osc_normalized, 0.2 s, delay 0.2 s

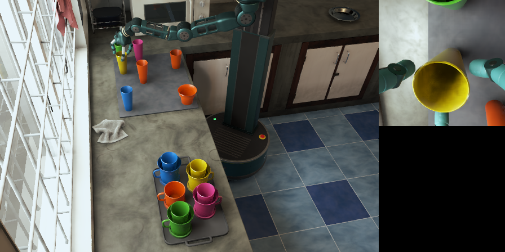R 384 -630 142, 4 -20 -98, -21 96 -20, 72, tips 0 -43 152, 38 22 152, -39 22 152. Base. Camera 1854 624 1375, -64 -34 -69, -48 87 1

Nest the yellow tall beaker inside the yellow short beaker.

[0.001, -0.001, -0.004, 0.000, 0.000, 0.000, 0.41, 0.000, 0.014, -0.012, -0.027, -0.016, -0.018, 0.032, -0.016, -0.018, 0.000, 0.000, 0.000]
